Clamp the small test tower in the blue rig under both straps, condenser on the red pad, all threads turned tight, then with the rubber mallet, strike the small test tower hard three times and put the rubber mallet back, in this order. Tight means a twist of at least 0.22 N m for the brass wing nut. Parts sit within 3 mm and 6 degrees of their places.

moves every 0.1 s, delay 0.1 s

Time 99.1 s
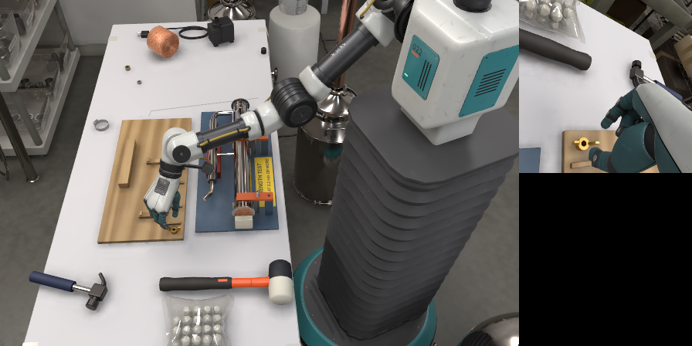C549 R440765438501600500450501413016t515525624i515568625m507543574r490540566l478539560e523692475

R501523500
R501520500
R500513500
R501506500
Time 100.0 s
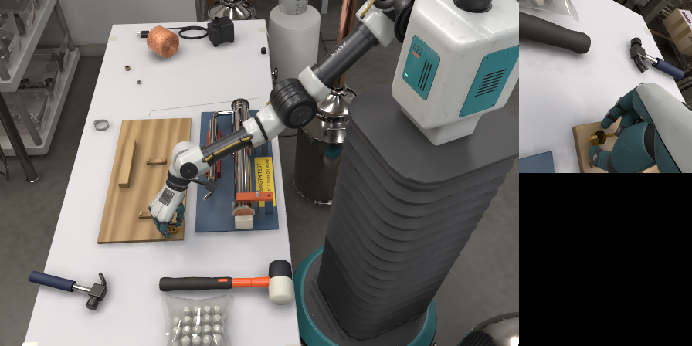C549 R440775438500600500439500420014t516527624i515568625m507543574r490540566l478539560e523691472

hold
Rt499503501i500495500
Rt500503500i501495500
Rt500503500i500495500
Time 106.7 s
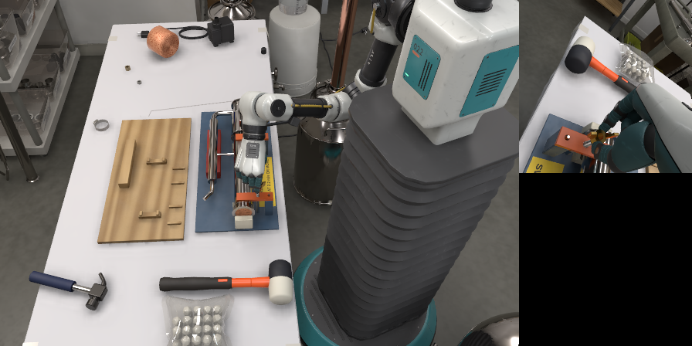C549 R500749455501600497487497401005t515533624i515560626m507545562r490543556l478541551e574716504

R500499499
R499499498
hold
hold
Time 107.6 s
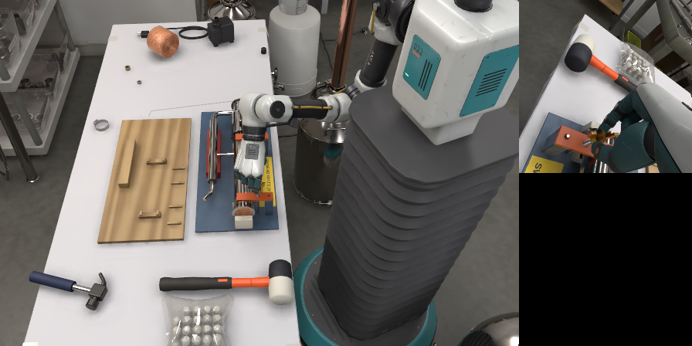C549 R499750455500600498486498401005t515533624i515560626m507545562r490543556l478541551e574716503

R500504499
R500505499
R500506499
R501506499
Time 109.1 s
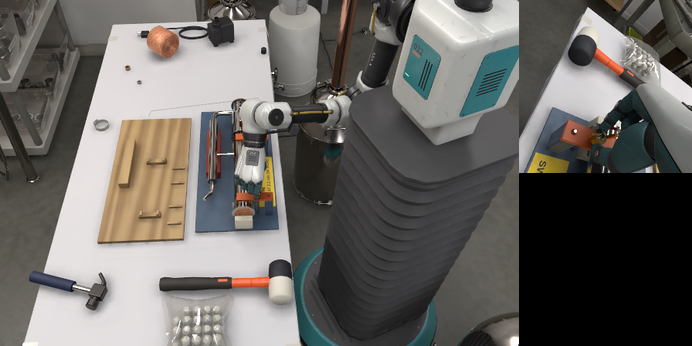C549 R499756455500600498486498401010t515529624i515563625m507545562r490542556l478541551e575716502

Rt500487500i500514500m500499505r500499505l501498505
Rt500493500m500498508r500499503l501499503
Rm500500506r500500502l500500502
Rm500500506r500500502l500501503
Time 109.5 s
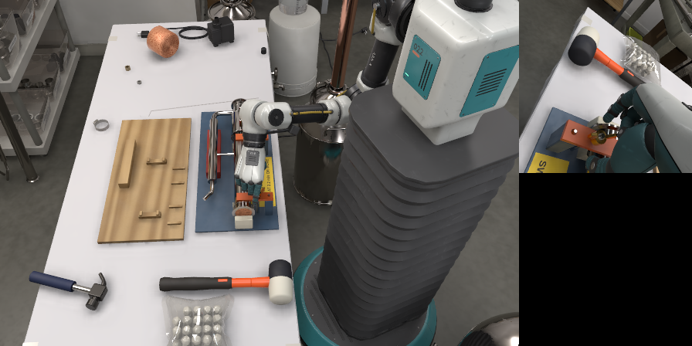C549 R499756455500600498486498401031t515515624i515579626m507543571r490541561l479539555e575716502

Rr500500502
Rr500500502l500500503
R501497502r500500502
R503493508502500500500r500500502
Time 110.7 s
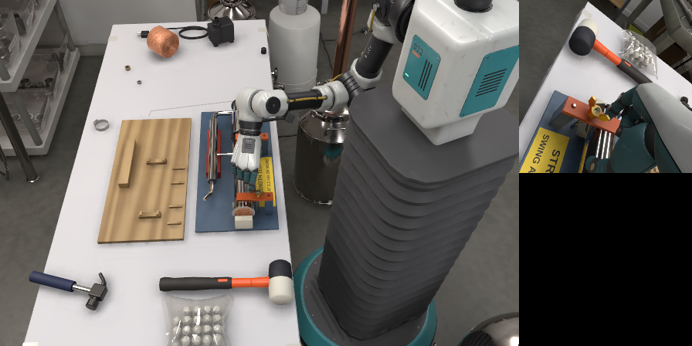C549 R497753465500600500486500401033t515515624i515582626m507543574r490541566l479539560e571714515

R517500504
R519499498i501493499
R517499491i501495500
R514500486
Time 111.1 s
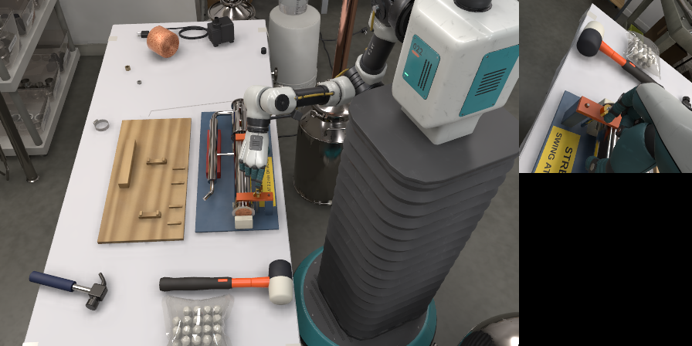C549 R502754467500600500485500401031t515515624i514578625m507543574r490541566l479539560e576713519

R509500482501499500500
R502500481i501501501
R494500482i501504501
R487500486i501506501
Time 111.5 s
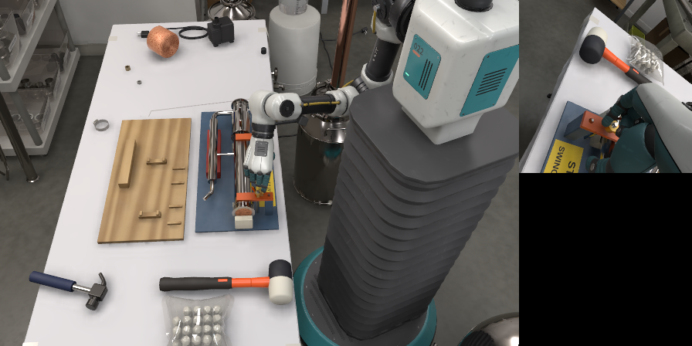C549 R505754461500600500486500401028t515515625i515571625m507543574r490541566l479539560e580715510

R483500492i500507501
R482499498i499507500
R483499505i499507500
R486499510i498505500
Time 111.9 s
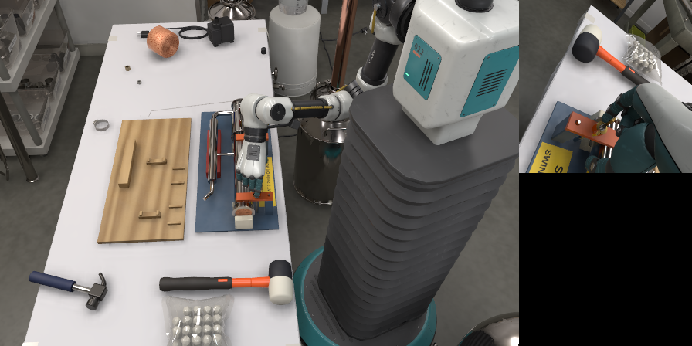C549 R499754459500600501486501401031t515515625i516579626m507543574r490541566l479539560e575716506

R492499515i498501500
R499499517i498498499
R506499515i499496499
R512499512i500494499
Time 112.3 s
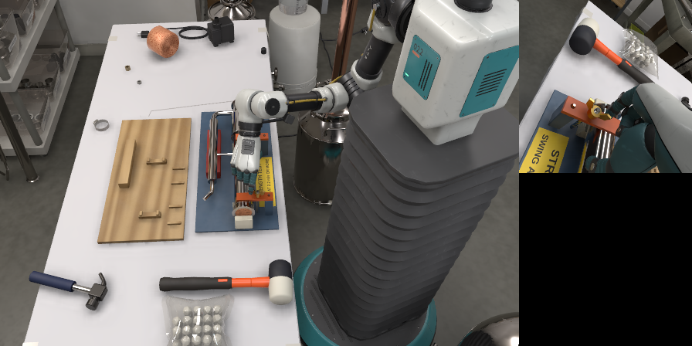C549 R497754465500600501486501401034t515515624i514584625m507543574r490541566l479539560e571714513

R516499507i500493500
R519499501i501493500
R518499494i502493500
R516500488i502493500
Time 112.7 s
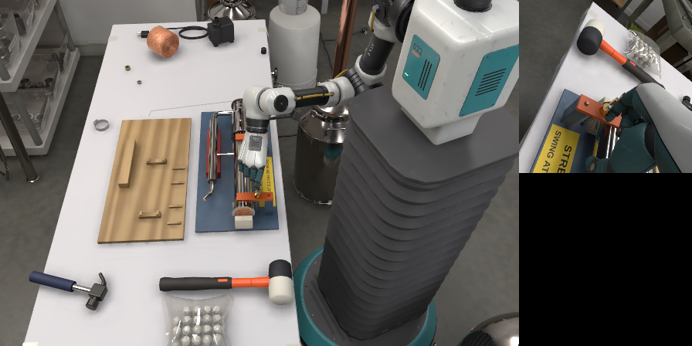C549 R502754467500600501486500401032t515515624i513581625m507543574r490541566l479539560e576713519

R511500484i502494500
R507501482i503495500
R499500482i502500501
R491500484i501504501
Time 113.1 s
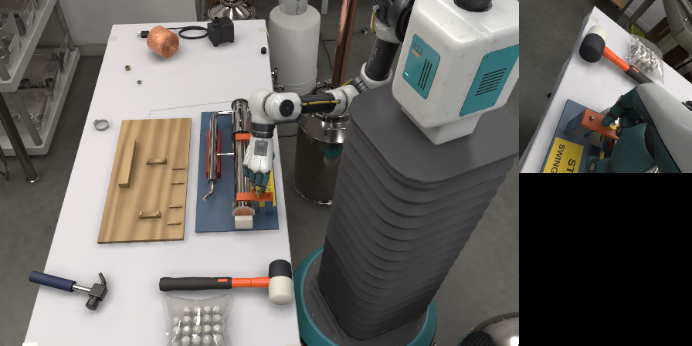C549 R505754461500600500486500401027t515515625i516570625m507543574r490541566l479539560e580715509

R485500489i500507501
R482500495i500508501
R482500502i499508501
R484499508i499507500
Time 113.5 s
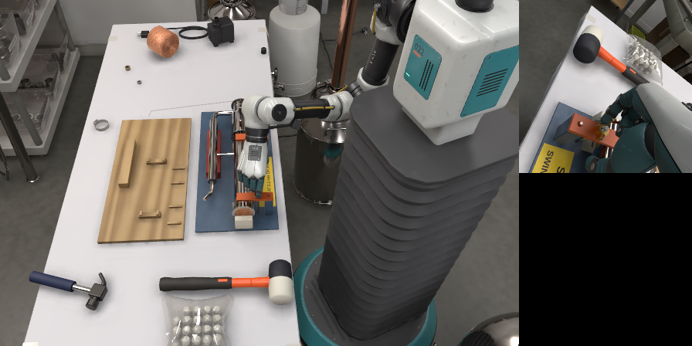C549 R500754459500600501486501401030t515515625i517576626m507543574r490541566l479539560e576716506

R489499513
R496499516i498500499
R503499516i498497499
R510499514i498495500
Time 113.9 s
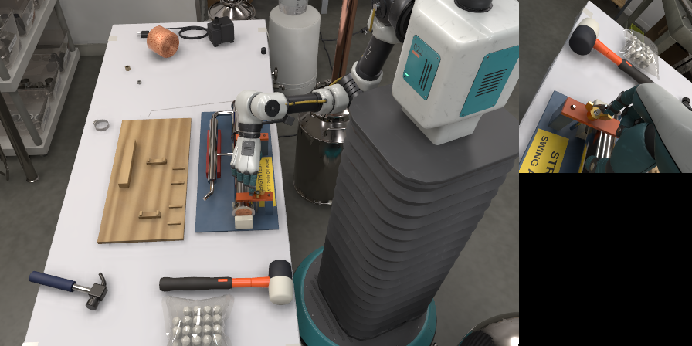C549 R497754464500600501486501401034t515515624i516585625m507543574r490541566l479539560e571714512

R514499510i499493500
R518499504i500492500
R518499497i501491500
R517500491i502492500
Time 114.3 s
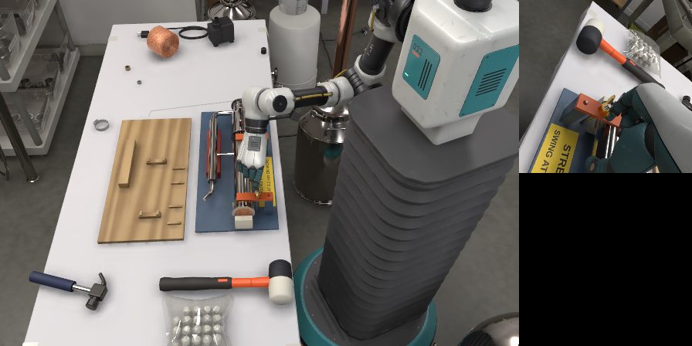C549 R502754467500600500486500401032t515515624i513581625m507543574r490541566l479539560e577713518

R513500486i502493500
R509501482i502494500
R502500481i502499500
R495501482i502503500
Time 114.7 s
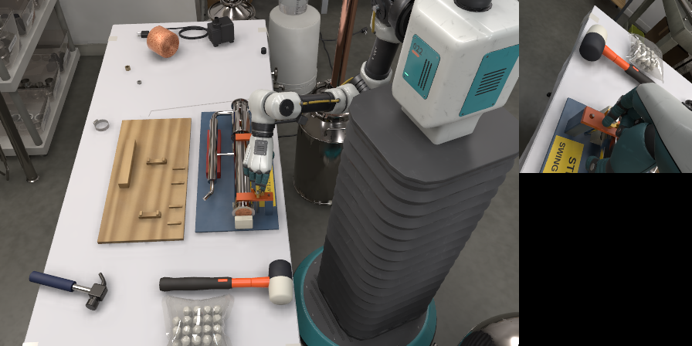C549 R505754462500600500486500401027t515515625i515571625m507543574r490541566l479539560e580715513

R487500487i501506500
R483500492i500508501
R481499499i499508501
R483500506i498507501
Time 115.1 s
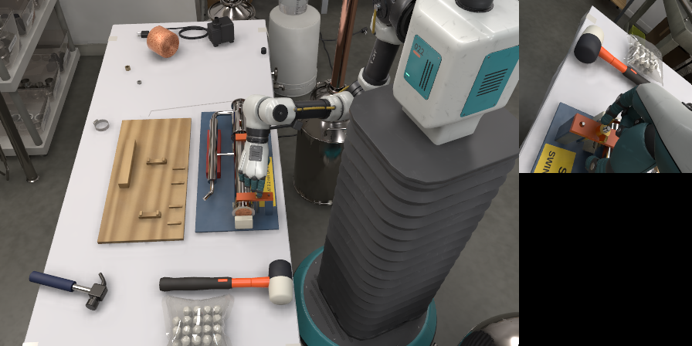C549 R501755459500600501486501401029t515515625i517575625m507543574r490541566l479539560e576716505

R487499511i498504500
R493499515
R500499516
R507499515i499496500
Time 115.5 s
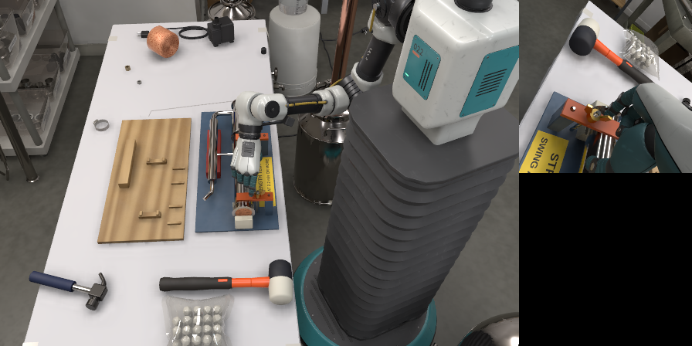C549 R496755463500600501486501401033t515515624i515583626m507543574r490541566l479539560e571715511

R513499512i499495500
R516499507i500493500
R518500500i501492500
R518500493i502492500
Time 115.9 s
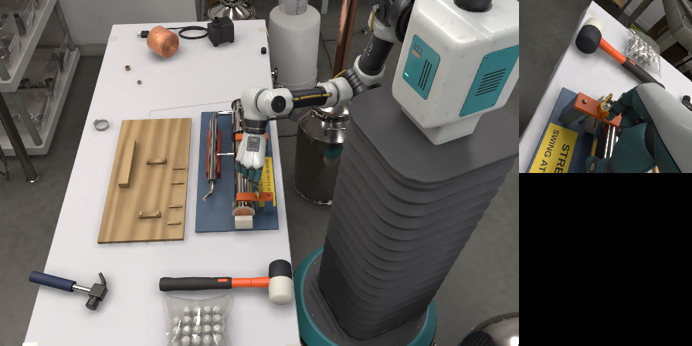C549 R501755467500600501486500401033t515515624i513582625m507543574r490541566l479539560e574713518

R515500488
R511500484i502495499
R505500482i502497500
R498501481i502501500
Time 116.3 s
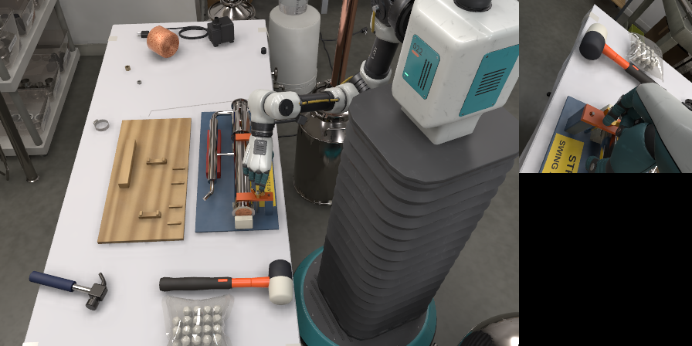C549 R505755463500600500485500401028t515515624i514572624m507543574r490541566l479539560e579714513

R491501484i501504501
R485500489i501507501
R482500497i500508501
R481500504i499507500
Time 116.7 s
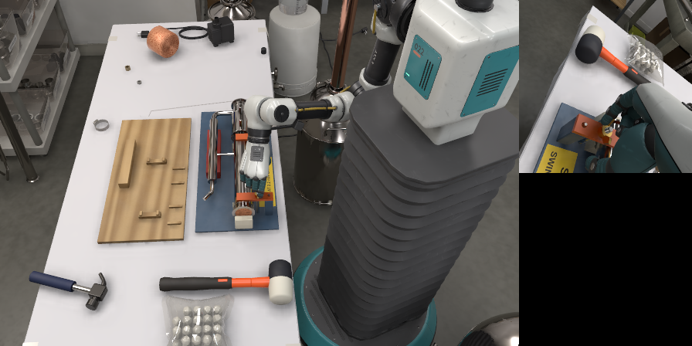C549 R501755459500600501486501401029t515515625i517575625m507543574r490541566l479539560e576716505

R484499508i499506500
R490498508i498503500
R495499508i498499500
R498499508
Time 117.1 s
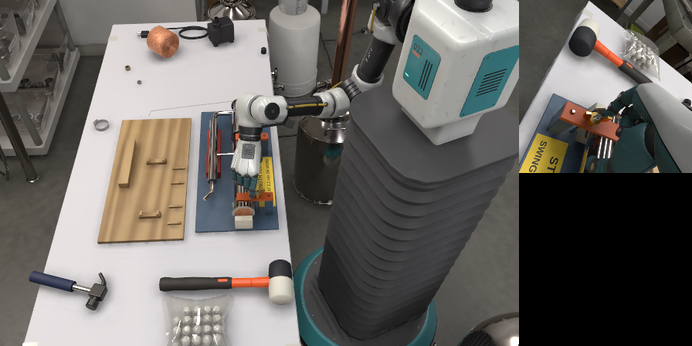C549 R496755461500600501486501401033t515515624i516583626m507543574r490541566l479539560e572715509

R501499508i498495500
R502499508i499494500
R502499507i499492499
Ri500490499
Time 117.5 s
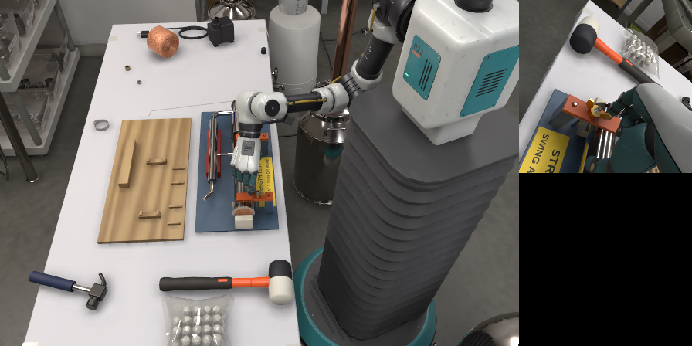C549 R496755464500600500486500401034t515515624i514585626m507543574r490541566l479539560e571714513

R501499502i501489499
R501499501i501487499
Ri502486499
Ri502485499
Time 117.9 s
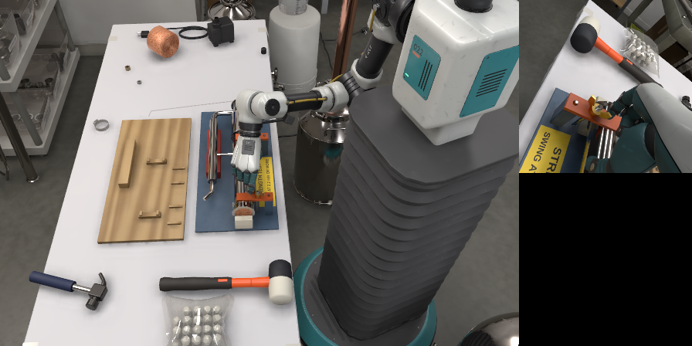C549 R497755465500600500486500401034t515515624i514584625m507543574r490541566l479539560e571714514

Ri502484499
Ri502483499
Ri502483499
Ri502483499
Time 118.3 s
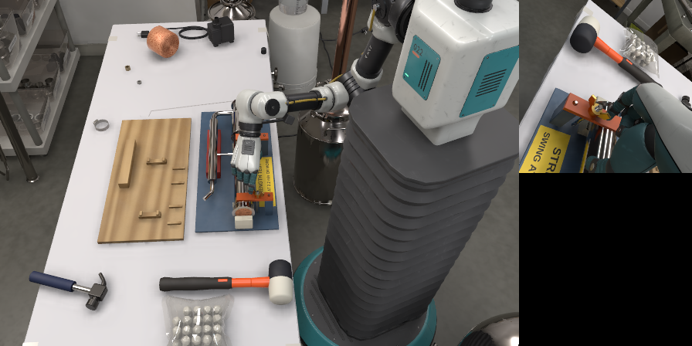C549 R496755465500600500486500401033t515515624i515582625m507543574r490541566l479539560e571714514

Ri502483498
Ri501483498
Ri501483498
hold
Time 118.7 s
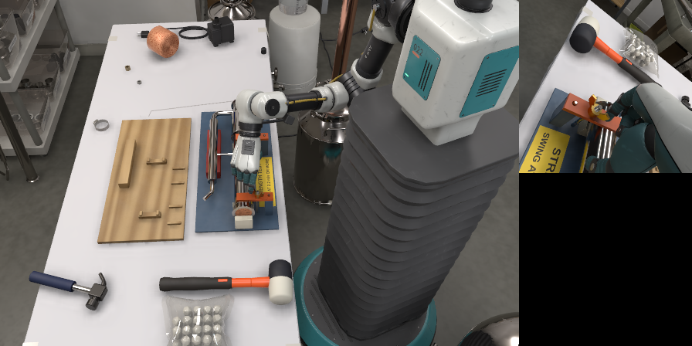C549 R496755464500600500486500401032t515515625i515580625m507543574r490541566l479539560e571714514

R503499503i502483498
R505499506i502483498
R506499507
R505499506i503482497
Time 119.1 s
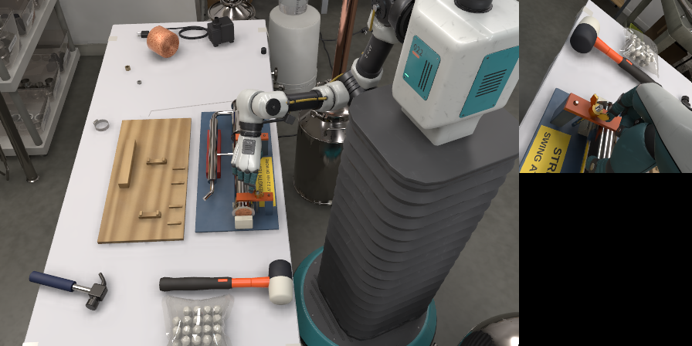C549 R497755465500600500486500401032t515515625i514581626m507543574r490541566l479539560e572714515

Ri503481497
Ri503480497
Ri503479497
Ri503479496
R500500497i503478496
R496498490
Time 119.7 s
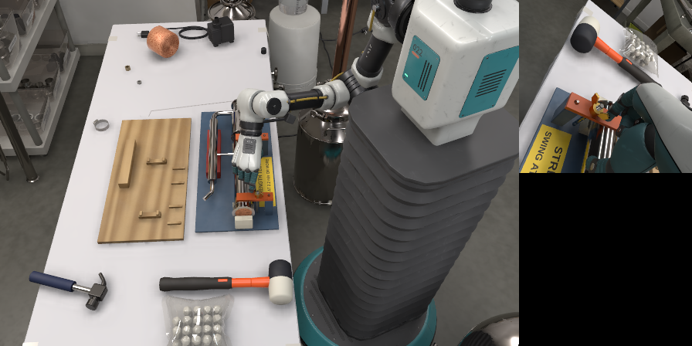C549 R497755465500600500486500401032t515515625i514581626m507543574r490541566l479539560e572713516

R495485489i503479496
R496471493i503485497
R499473496i502492498
Ri499508502
